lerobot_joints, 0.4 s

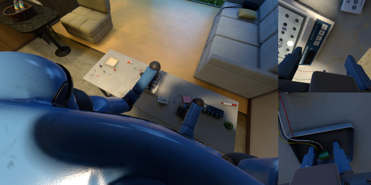R joints 14 4 84 -1 -95 -4, 417 -300 21, -13 2 -99, -17 -99 0, 36. L joints -18 19 92 0 -111 -64, 520 74 176, 0 0 -100, -99 -14 0, 94. Torso joints 790. Base. Camera 87 22 894, 39 15 -91, 36 -93 0
{"right_j1.pos": 13.7, "right_j2.pos": 3.7, "right_j3.pos": 83.7, "right_j4.pos": -0.6, "right_j5.pos": -94.7, "right_j6.pos": -3.8, "right_grip.pos": 39, "left_j1.pos": -17.9, "left_j2.pos": 18.7, "left_j3.pos": 91.8, "left_j4.pos": -0.1, "left_j5.pos": -110.5, "left_j6.pos": -64.1, "left_grip.pos": 100, "t1.pos": 790.4, "forward.pos": 0.0, "left.pos": 0.0, "turn_left.pos": 0.0}

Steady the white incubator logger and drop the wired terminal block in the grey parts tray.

{"right_j1.pos": 13.9, "right_j2.pos": 3.1, "right_j3.pos": 87.1, "right_j4.pos": -0.4, "right_j5.pos": -97.1, "right_j6.pos": -4.5, "right_grip.pos": 39, "left_j1.pos": -17.9, "left_j2.pos": 18.7, "left_j3.pos": 91.8, "left_j4.pos": -0.1, "left_j5.pos": -110.5, "left_j6.pos": -64.1, "left_grip.pos": 100, "t1.pos": 790.5, "forward.pos": 0.0, "left.pos": -0.2, "turn_left.pos": 0.0}
